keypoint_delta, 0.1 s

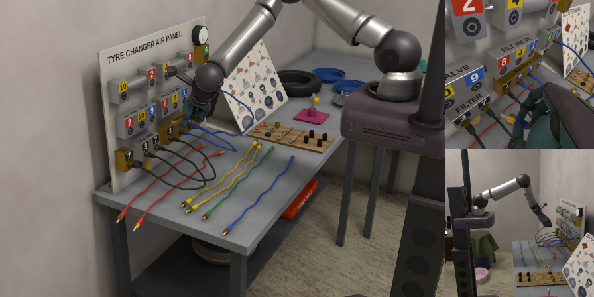R -120 619 1392, -42 91 -2, 11 7 99, 1, tips 19 35 106, 19 57 108, 7 45 63, -10 43 56, -22 42 50. Base. Camera 1616, 0 45 89, 100 -1 0

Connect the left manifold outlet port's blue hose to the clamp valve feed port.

R477498502493497517499498507t501514492i502485490m500500500r500500500l501499501
